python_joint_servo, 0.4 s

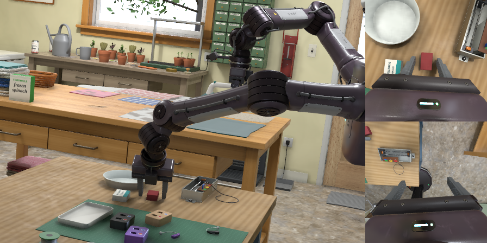R joints -38 146 54 103 -79 40 150, 470 -187 1148, 0 0 -100, 0 -100 0, 110. L joints 94 22 -121 56 -40 39 56, 651 99 909, 5 -50 -86, -100 -10 0, 55. Torso joints 749. Camera 332 1728 1420, 15 -97 -18, -98 -17 10
right.servo_j([-0.660, 2.551, 0.950, 1.800, -1.376, 0.691, 2.613])
right.gripper.move(0.110)
left.servo_j([1.638, 0.381, -2.118, 0.985, -0.695, 0.678, 0.982])
left.gripper.move(0.055)
torso.move(0.749)

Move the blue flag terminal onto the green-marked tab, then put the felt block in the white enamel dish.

left.servo_j([1.638, 0.380, -2.118, 0.985, -0.697, 0.679, 0.982])
left.gripper.move(0.013)
